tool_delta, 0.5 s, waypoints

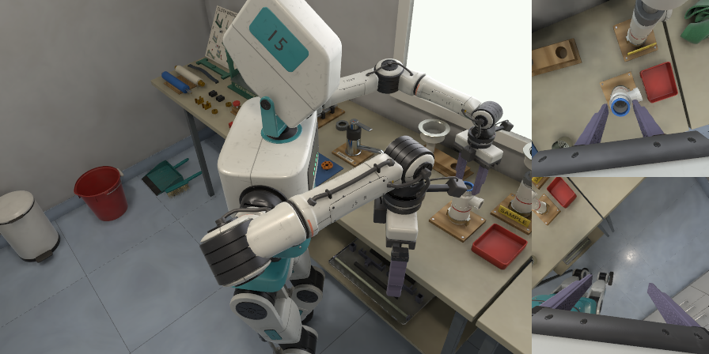R 173 702 504, 0 100 0, -20 0 -98, 128. L 520 959 953, 0 100 0, 46 0 -89, 57. Base. Camera 1133, -8 67 74, 99 11 0

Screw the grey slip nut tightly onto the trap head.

R500500500 L505469470500500498517 B500500500
